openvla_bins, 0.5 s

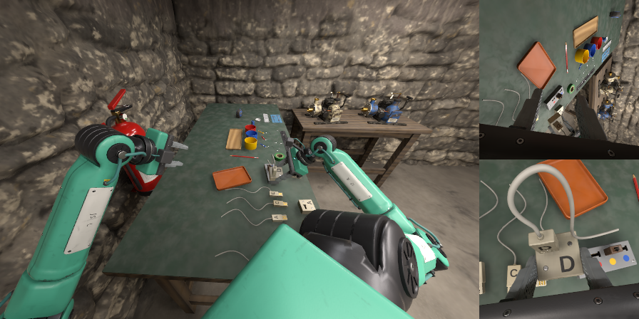R 163 58 677, -58 50 64, 4 -76 64, 54. L -186 -14 503, 34 6 94, 33 -94 -6, 45. Camera 569, 0 -80 -60

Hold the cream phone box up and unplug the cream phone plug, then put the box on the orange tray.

35 100 122 171 125 113 103 162 121 150 90 120 80 104
